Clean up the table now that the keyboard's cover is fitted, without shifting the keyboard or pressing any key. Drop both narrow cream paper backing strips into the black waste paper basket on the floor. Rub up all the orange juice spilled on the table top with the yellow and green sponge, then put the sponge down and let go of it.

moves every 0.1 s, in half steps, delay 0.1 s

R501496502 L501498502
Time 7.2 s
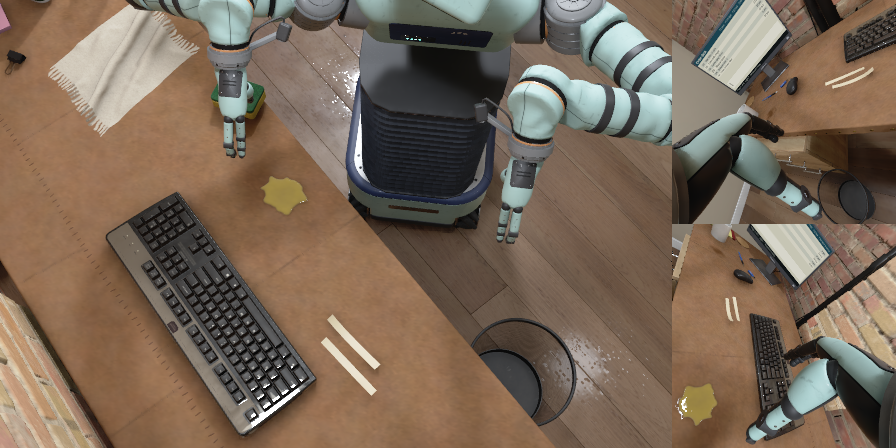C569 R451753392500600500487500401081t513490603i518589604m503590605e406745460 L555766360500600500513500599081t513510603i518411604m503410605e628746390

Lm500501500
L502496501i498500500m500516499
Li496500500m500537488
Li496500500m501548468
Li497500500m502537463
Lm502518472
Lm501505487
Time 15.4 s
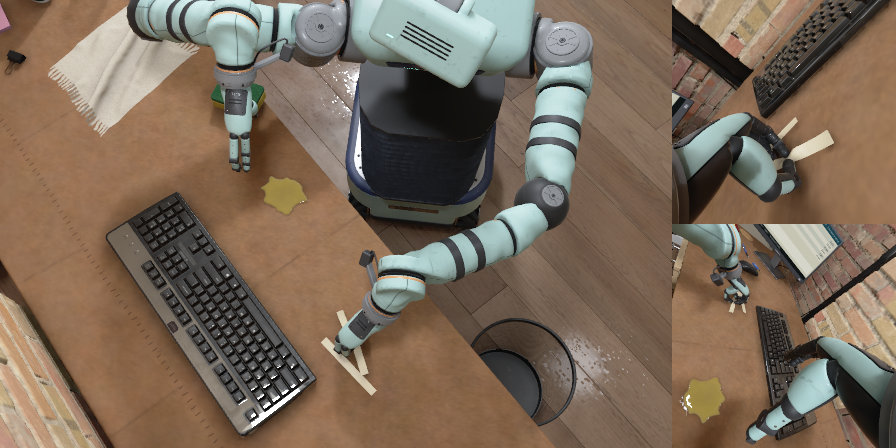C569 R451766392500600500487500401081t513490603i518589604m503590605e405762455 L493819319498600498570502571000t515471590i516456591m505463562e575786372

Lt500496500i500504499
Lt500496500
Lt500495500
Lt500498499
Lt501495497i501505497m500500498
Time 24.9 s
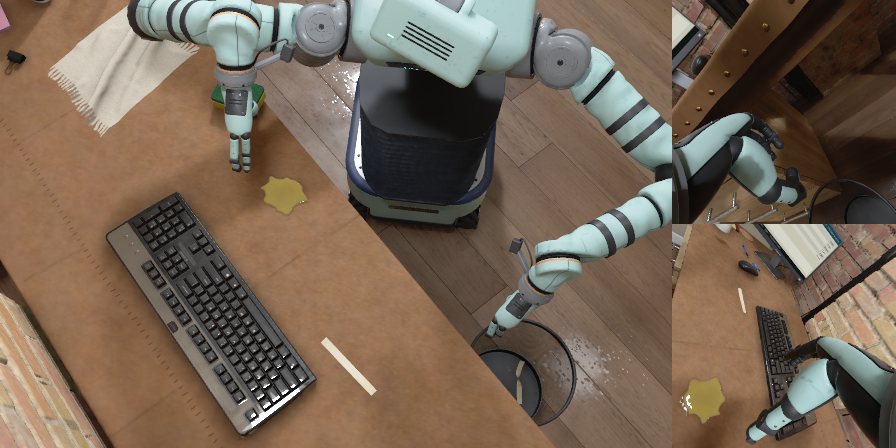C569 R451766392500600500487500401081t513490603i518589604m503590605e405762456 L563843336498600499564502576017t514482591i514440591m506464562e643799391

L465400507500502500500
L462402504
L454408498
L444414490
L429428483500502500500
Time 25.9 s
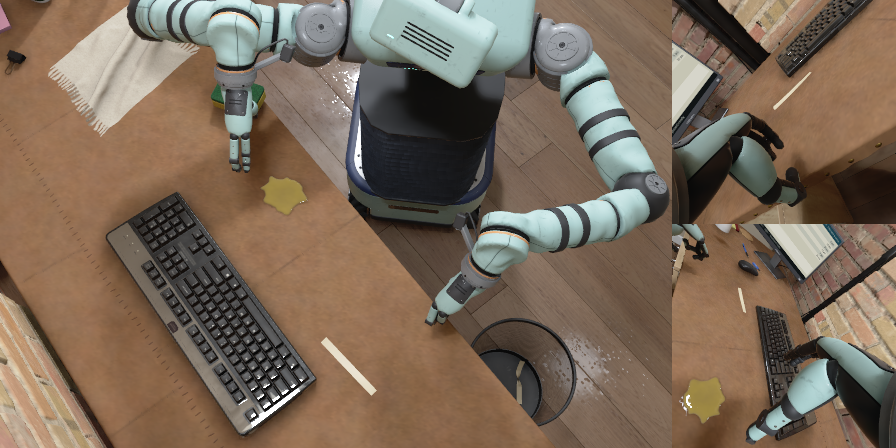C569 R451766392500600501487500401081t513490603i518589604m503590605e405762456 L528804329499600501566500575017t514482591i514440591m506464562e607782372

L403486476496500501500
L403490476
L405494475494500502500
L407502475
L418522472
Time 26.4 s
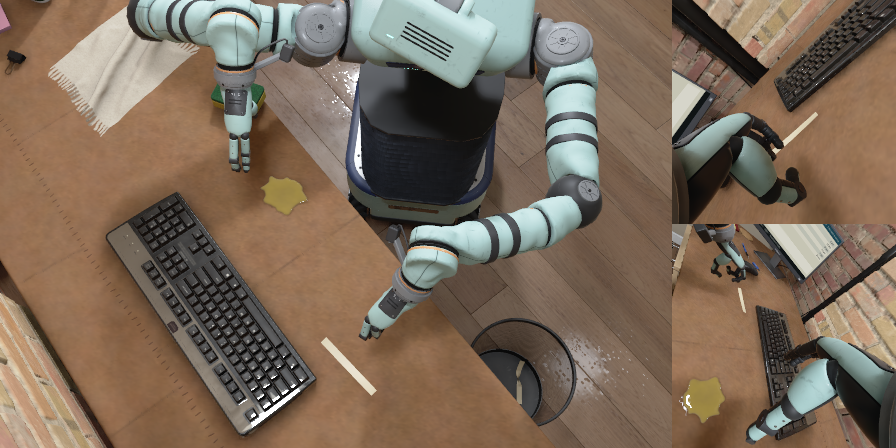C569 R451766392500600500487500401081t513490603i518589604m503590605e405762456 L500802322499600500567501574017t514482591i514440591m506464562e577779372

L436542467
L459550469
L478548479496500501500
L493530489
hold
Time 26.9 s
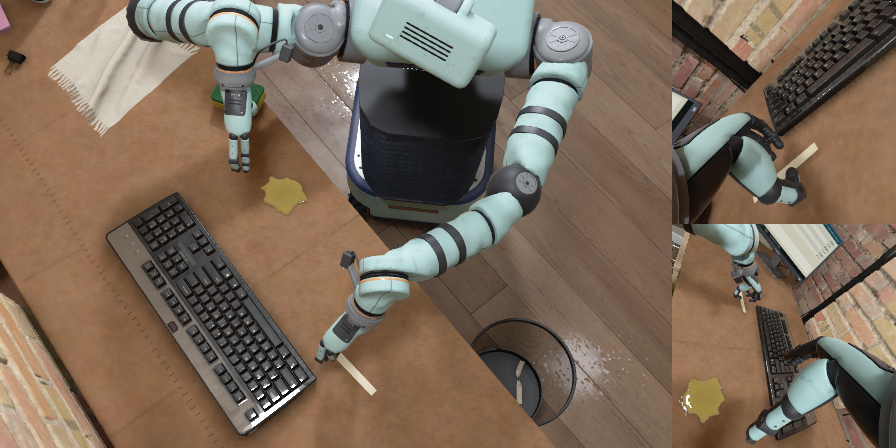C569 R451766392500600501487501401081t513490603i518589604m503590605e405762455 L486813315499600499567501574017t514482591i514440591m506464562e561782377

hold
hold
L503510497499500502500
L502520493
L501520496
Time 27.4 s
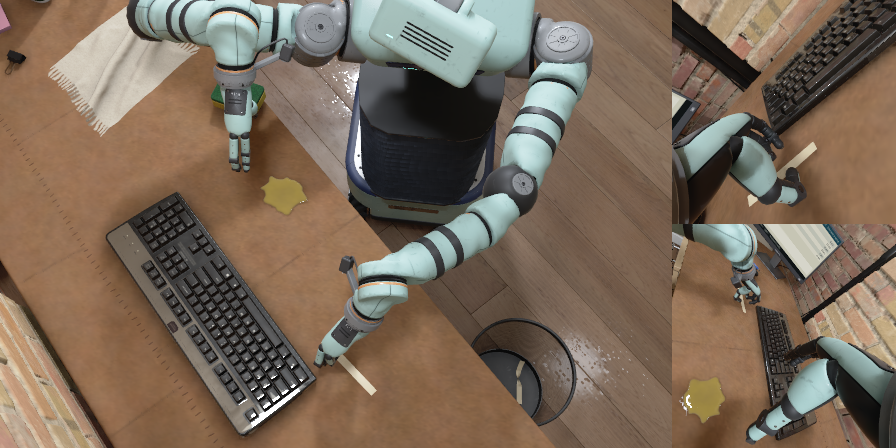C569 R451766392500600500487500401081t513490603i518589604m503590605e405762456 L486815314498600498567503574017t514482591i514440591m506464562e561783377

L502516499
L503508503
hold
hold
hold
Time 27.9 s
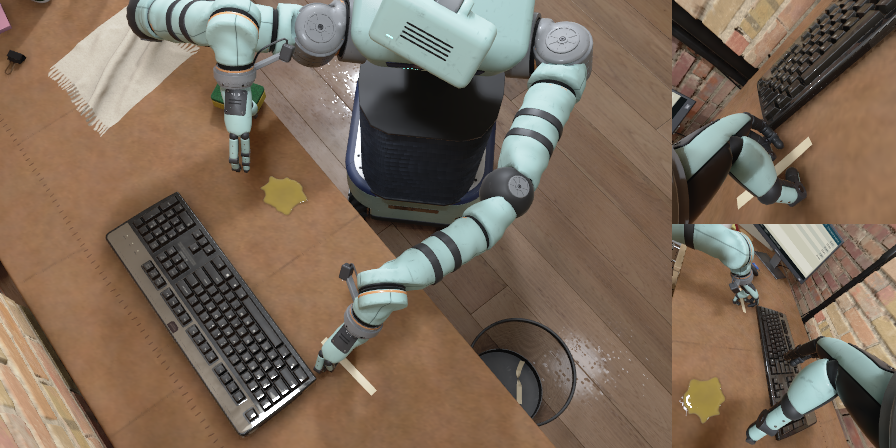C569 R451766392500600500487500401081t513490603i518589604m503590605e405762456 L486819313498600498567503574017t514482591i514440591m506464562e560785377

hold
hold
L505498505
hold
L503496505
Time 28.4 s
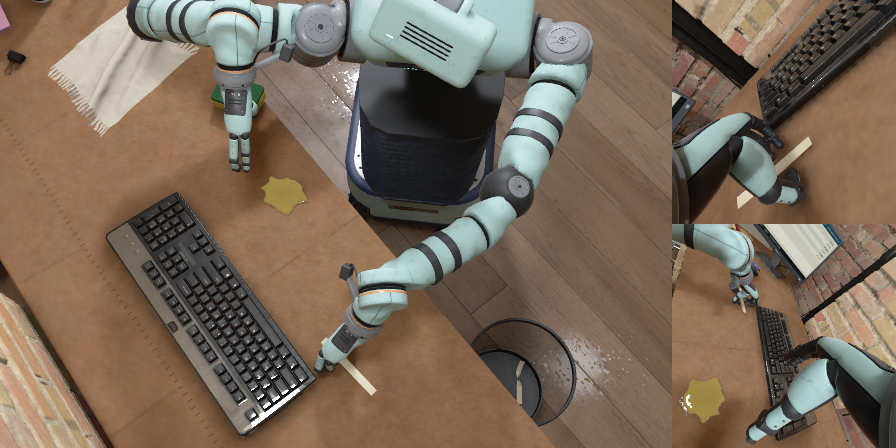C569 R451766392500600500487500401081t513490603i518589604m503590605e405762456 L486819313498600498567503574017t514481590i514440591m506464562e561785377

hold
hold
L503498505
L503500505
Lt500501500
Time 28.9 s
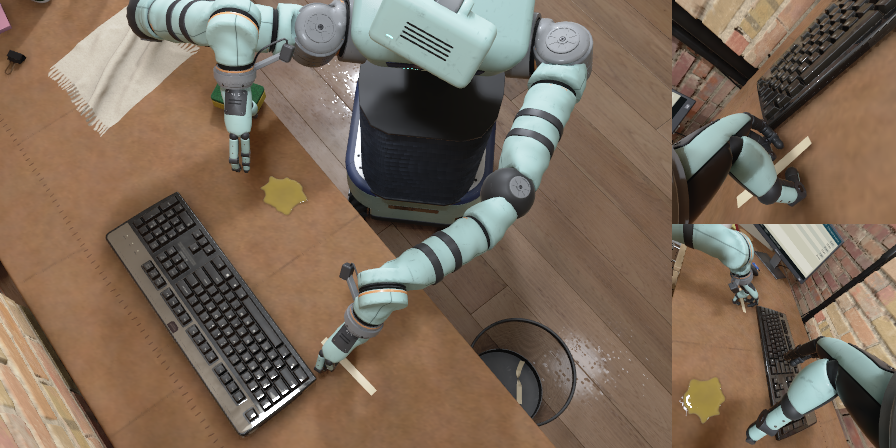C569 R451766392500600500487500401081t513490603i518589604m503590605e405762456 L486819313498600498567503574017t514481590i514440591m506464562e561785377

L503502503
Lt501496500i501505500
hold
hold
Li500505500
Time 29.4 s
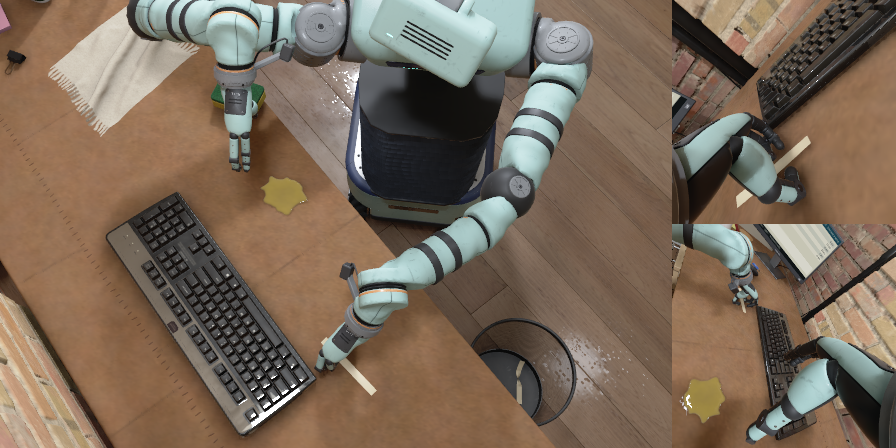C569 R451766392500600500487500401081t513490603i518589604m503590605e405762455 L486819313498600498567503574013t514479590i515443591m506464562e561785377

hold
L503500503t500498501i500504501
Lt500497501i500504501
Lt501497500i501505500
Lt501496500i501505500
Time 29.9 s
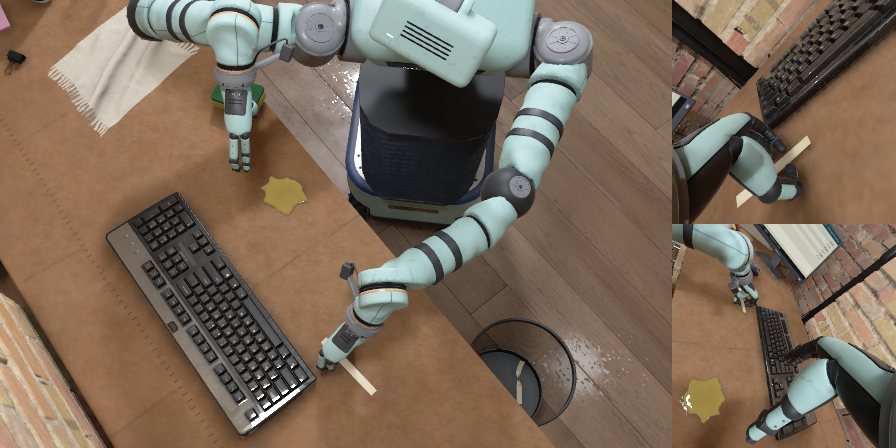C569 R451766392500600500487500401081t513490603i518589604m503590605e405762455 L486819313498600498567503574008t514477591i515448592m506464562e561785377

Lt501496500i501505500
Lt500496500i500505500
Li500505500
Lt500497500i500505500
Lt500496500i501504500
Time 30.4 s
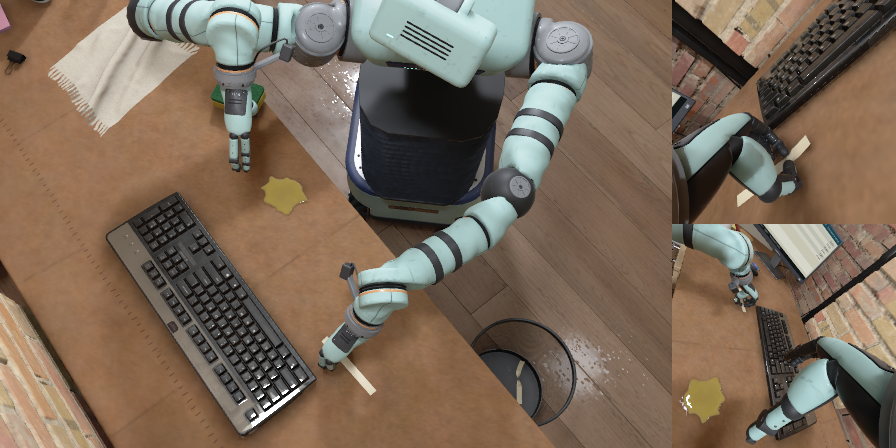C569 R451766392500600500487500401081t513490603i518589604m503590605e405762456 L486819313498600498567503574001t514473590i516455591m506464562e561785377

Lt500496500i500504499
Lt500495500i500504499
Lt500495500i500504499
L503502503
Lt501495500
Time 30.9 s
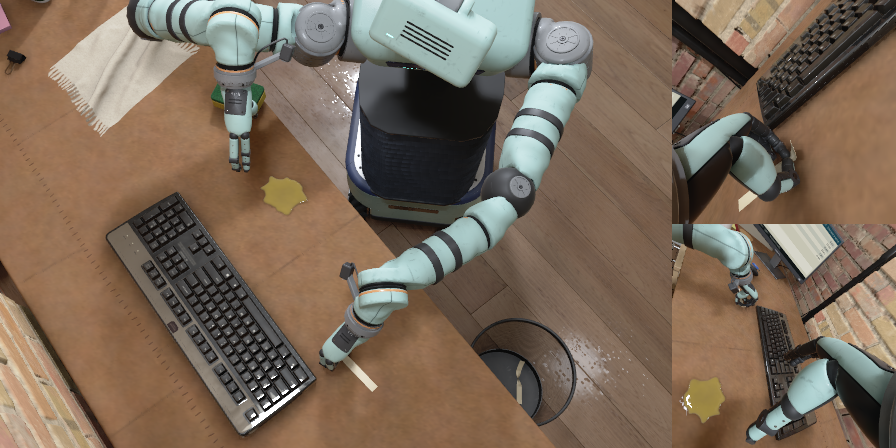C569 R451766392500600500487500401081t513490603i518589604m503590605e405762455 L486819313498600498567503574000t514469591i516458592m506464562e561785377

Lt501499499i501502499
Lt501496498i501504497m500500499
L503502503t501494497i501506496m500500497
L503500503t501493497i501507496
Lm500500497
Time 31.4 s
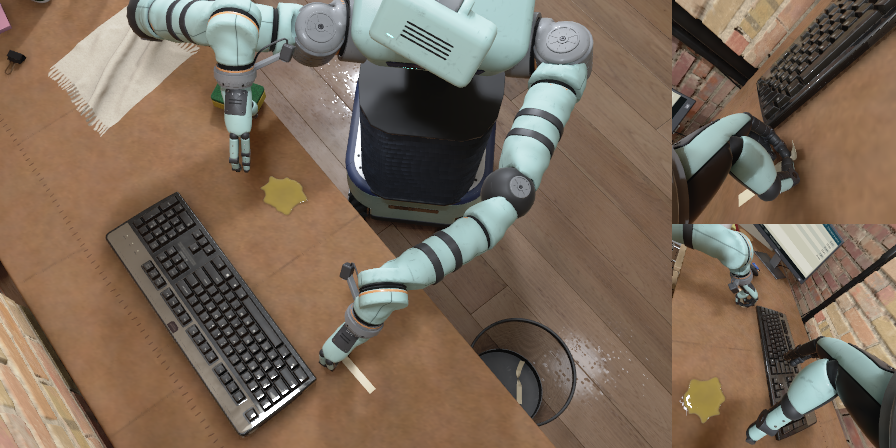C569 R451766392500600500487500401081t513490603i518589604m503590605e405762455 L486819313498600498567503574000t515469590i518459591m506464560e561785377

Lm500500497
hold
Li501506496m500500497
L505496503
L511480503m500500497
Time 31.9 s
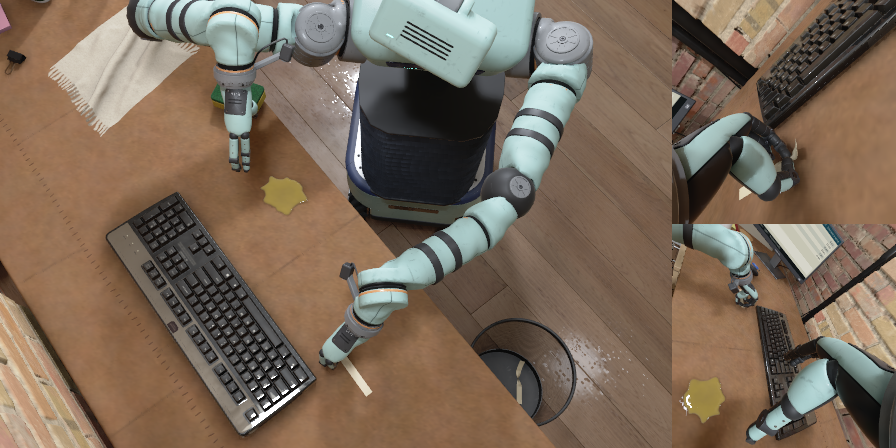C569 R451766392500600500487500401081t513490603i518589604m503590605e405762455 L486819313498600498567503574000t514469590i516459591m506464556e561785377

L518462506
L525450508
L531446508m500499499
L535450507
L533458506m500499499
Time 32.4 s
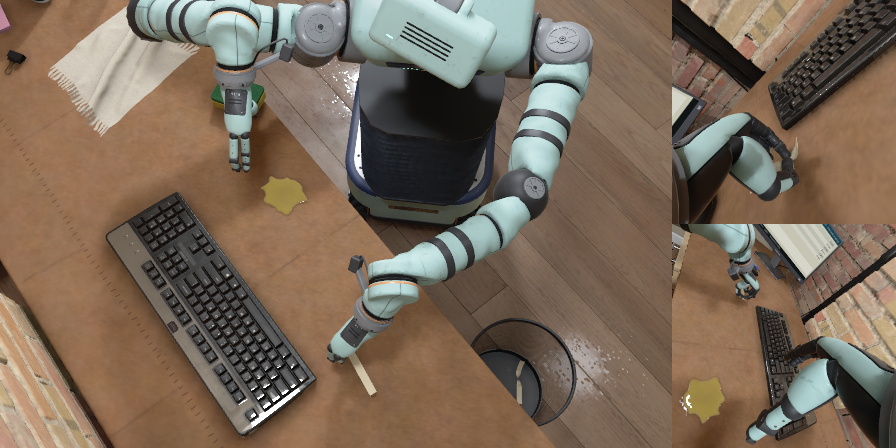C569 R451766392500600500487500401081t513490603i518589604m503590605e405762456 L492808314498600497567503574000t514469590i516459591m506463554e569781374

L520476505
L507490504
hold
hold
hold
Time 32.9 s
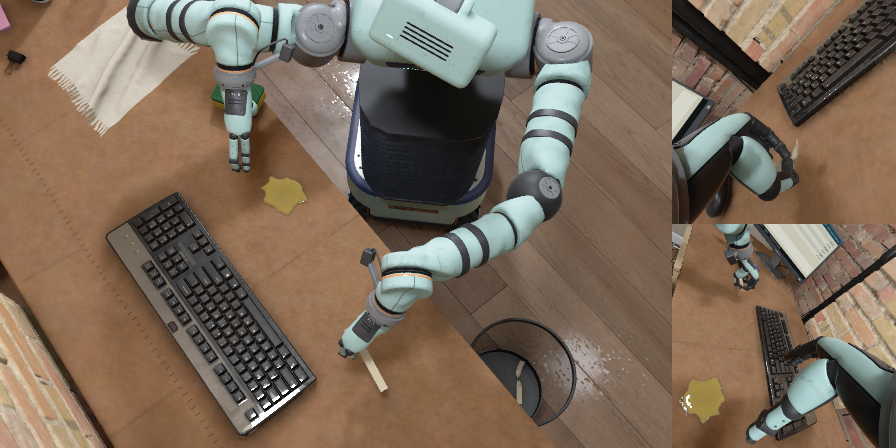C569 R451766392500600500487500401081t513490603i518589604m503590605e405762456 L495804314498600498567503574000t514469590i516459591m506463553e571780373

L510498506
L539494517501500502500
L572492529503500503500
L592492536505500503500
L601492538505500503500e609510497
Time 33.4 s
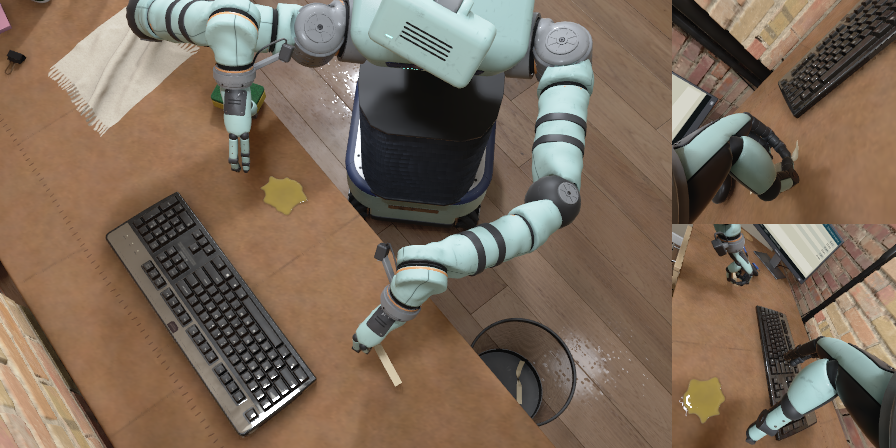C569 R451766392500600500487500401081t513490603i518589604m503590605e405762456 L506804318496600498567504574000t514469590i516459591m506463553e588783370

L601494540505500503500
L602498542505500503500
L602506542
L601514540504500501500
L598528536502500501500
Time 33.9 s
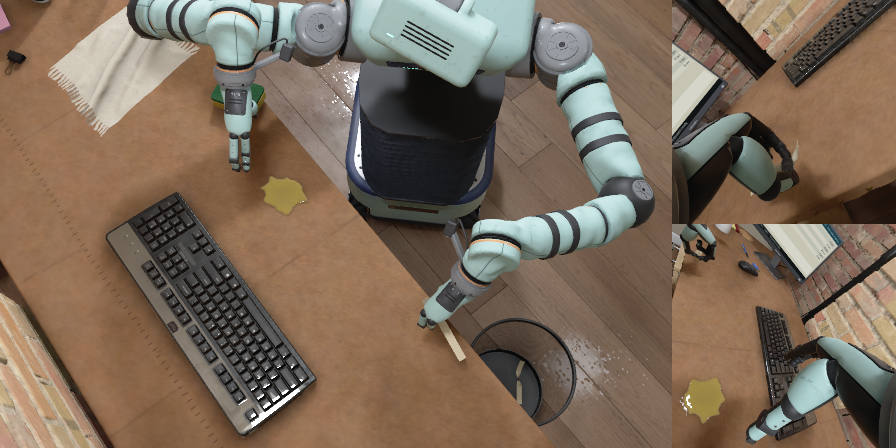C569 R451766392500600500487500401081t513490603i518589604m503590605e405761456 L533804329494600500566505575000t514469590i516459591m506463553e619786375

L592542534
L579560525
L569576517500500500500
L554588509
L544594503
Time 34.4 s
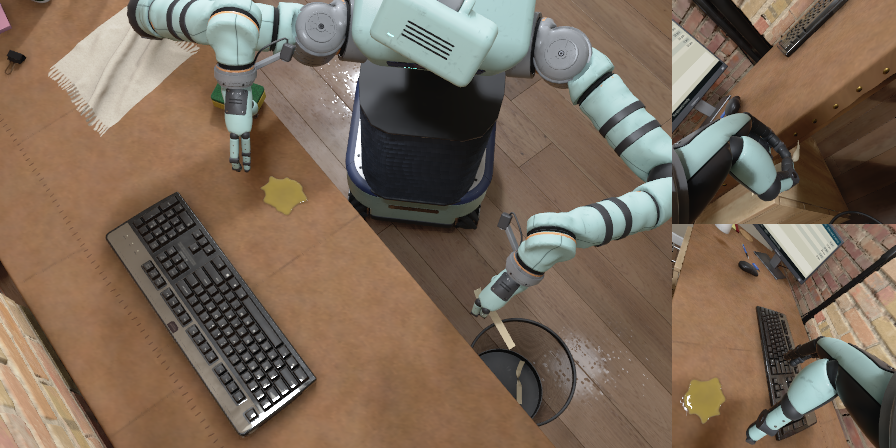C569 R451766392500600500487500401081t513490603i518589604m503590605e405761456 L555821335492600499566506575000t514469590i516459591m506463553e639795387

L537598499501500498500
L531598494501498498500
L529600492
L527600493502498499500
L529598491502498499500
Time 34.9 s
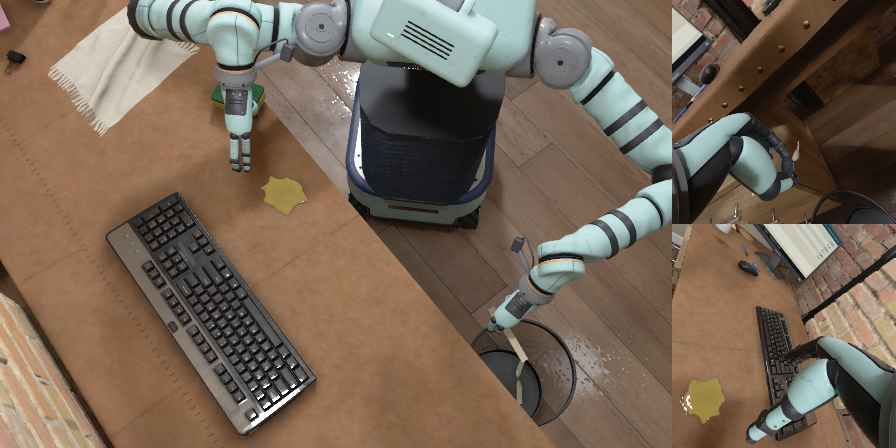C569 R451766392500600500487500401081t513490603i518589604m503590605e405761456 L564849333493600500565504576000t514469591i516459591m506463553e643808394

L529598491502498499500
L529598492502498499500
L531598492501496498500
L531598492501496498500
L531596494
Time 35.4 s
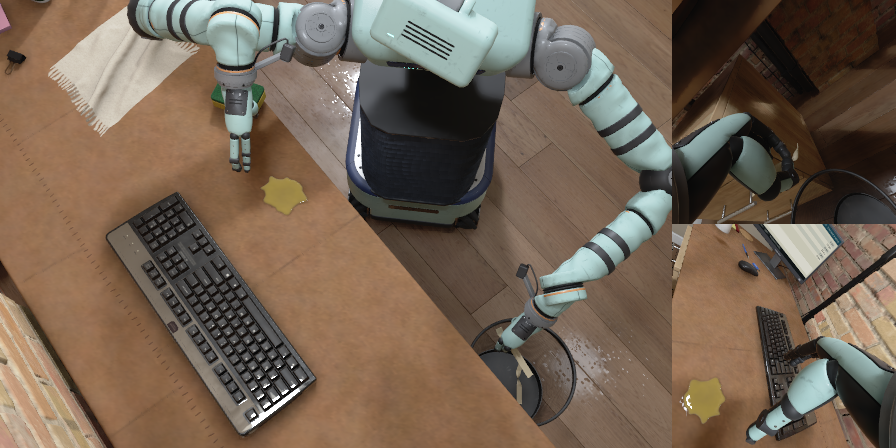C569 R451766392500600500487500401081t513490603i518589604m503590605e405761456 L572878330495600503564501577000t514469591i516459591m506463553e641820398

L534596495499498498500
L534596497
L535596499499498496500
L533592502497500495500
L530576505495500495500
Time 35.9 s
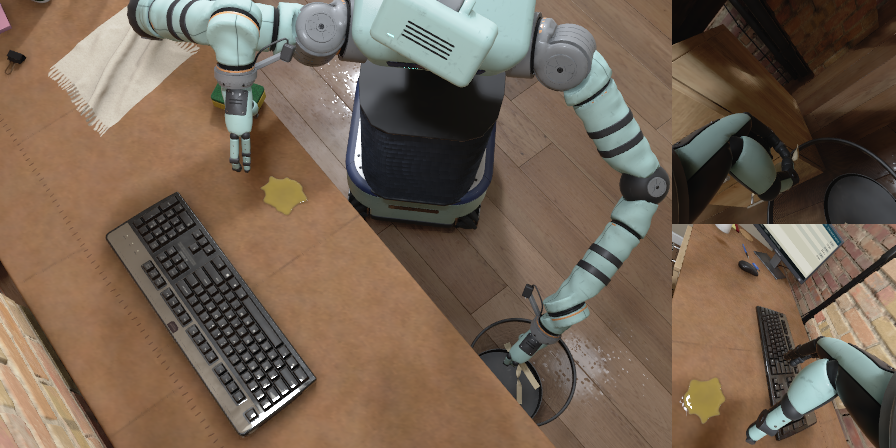C569 R451766392500600500487500401081t513490603i518589604m503590605e405761456 L582905329496600504563499578000t514469591i516459591m506463553e635832401

L522556505493500496500
L511528503
hold
hold
L499496502
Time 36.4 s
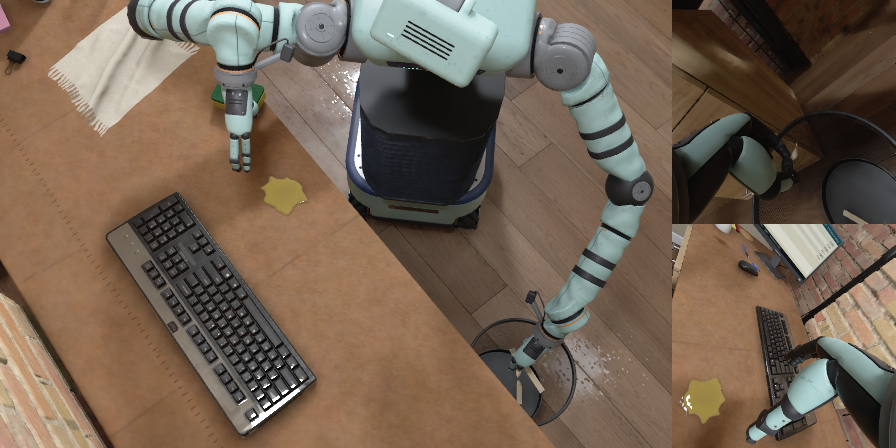C569 R451766392500600500487500401081t513490603i518589604m503590605e405761456 L586916329499600500563500578000t514469591i516459591m506463553e632835402

hold
hold
L498496501
L496494499
hold
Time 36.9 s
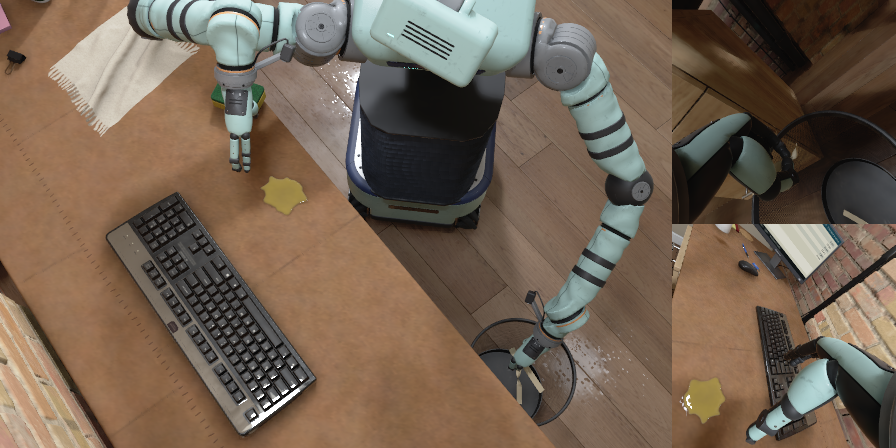C569 R451766392500600500487500401081t513490603i518589604m503590605e405761456 L586916329499600500563500578000t514469591i516459591m506463553e632835402

hold
hold
hold
Lt501499499i500499499m500500501
Lt500511503i498484502m500502503
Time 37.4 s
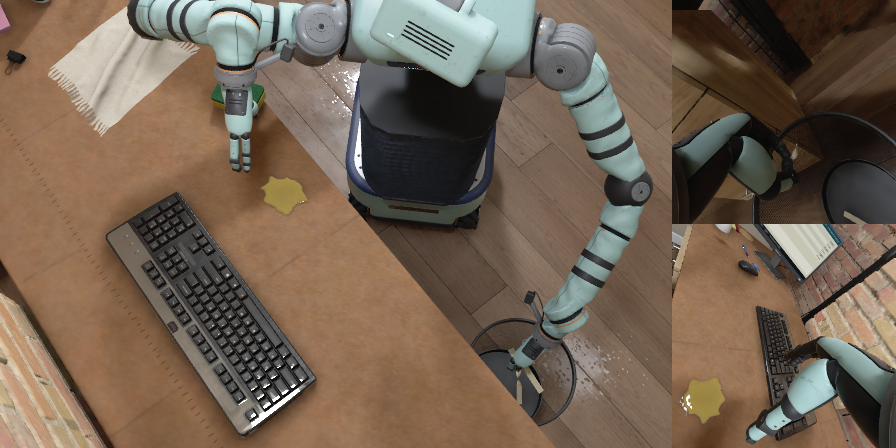C569 R451766392500600500487500401081t513490603i518589604m503590605e405761456 L585916329499600500563500578000t514469591i516459591m506463553e632835402

Lt499520502i497473501m500501506
Lt498522501
Li498483500m499500505
Lm499500505
hold
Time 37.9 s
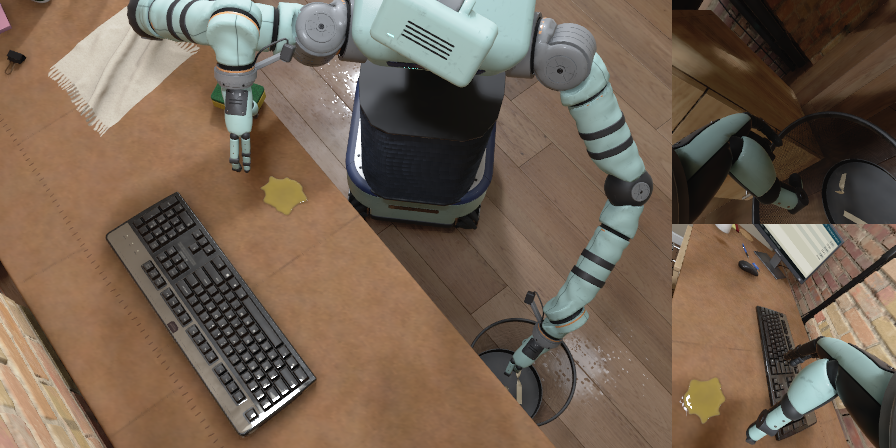C569 R451766392500600500487500401081t513490603i518589604m503590605e405761456 L586916329499600500563500578030t513490592i513431593m505464560e632835402

hold
hold
hold
hold
L499494502
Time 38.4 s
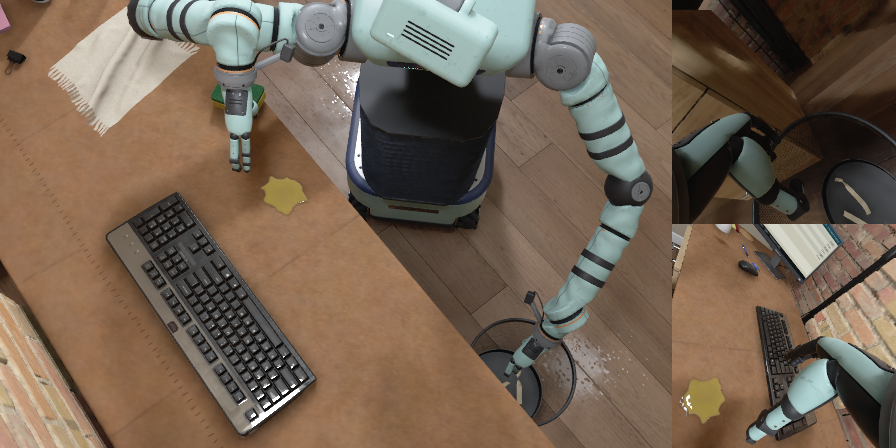C569 R451766392500600500487500401081t513490603i518589604m503590605e405761456 L586916329499600500563500578033t512492592i513429593m505464563e632835402

L492476500502500501500
L485454498505498503500
L479438497
L475428498503500503500
L473426501
